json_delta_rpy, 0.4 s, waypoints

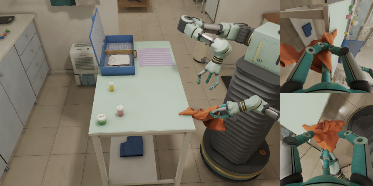R 381 -198 987, 30 -5 -95, -75 61 -27, 71, tips 0 -45 146, 37 22 146, -37 22 146. L 452 -69 880, 57 -68 -46, 64 1 77, 0, tips 0 7 147, 7 2 147, -5 -6 148. Base. Camera 1381 354 1855, -49 -57 -66, -76 65 -1

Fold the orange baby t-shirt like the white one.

{"right": {"position": {"x": -0.4, "y": -0.6, "z": 0.2}, "rotation": {"roll": 0.0, "pitch": -0.2, "yaw": 0.0}, "thumb": {"thumb_x": 0.0, "thumb_y": 1.2, "thumb_z": 0.5}, "index": {"index_x": 0.3, "index_y": -0.3, "index_z": 0.5}, "middle": {"middle_x": 0.0, "middle_y": 0.5, "middle_z": 0.5}}, "left": {"position": {"x": -0.1, "y": -1.1, "z": 1.0}, "grip": 0.36, "thumb": {"thumb_x": 0.0, "thumb_y": -32.1, "thumb_z": -24.4}, "index": {"index_x": -38.3, "index_y": 16.3, "index_z": -36.4}, "middle": {"middle_x": 39.6, "middle_y": 26.2, "middle_z": -41.6}}}
